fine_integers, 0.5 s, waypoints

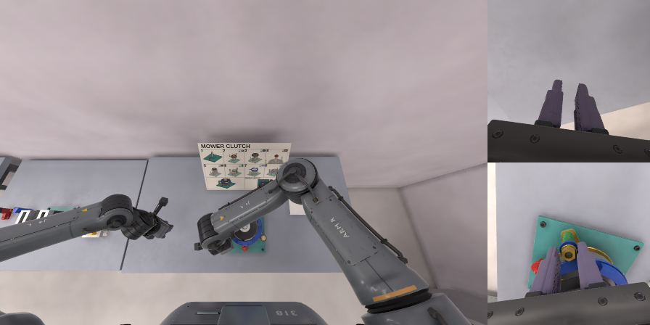R 191 80 109, 0 -1 -100, 90 43 0, 26. L 239 326 157, 0 0 -100, -50 -87 0, 20. Base. Head 0 67. Camera 218 0 901, 39 0 -92, 0 -100 0
19082,7964,10850,16742,26571,-89,2608,23923,32622,15748,-30331,8135,19,2047,0,0,0,-8,11693

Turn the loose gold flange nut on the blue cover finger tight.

19064,7977,10879,3791,31235,-103,8,23927,32645,15761,-30332,8136,19,2047,-6,-1,-1,-16,11692
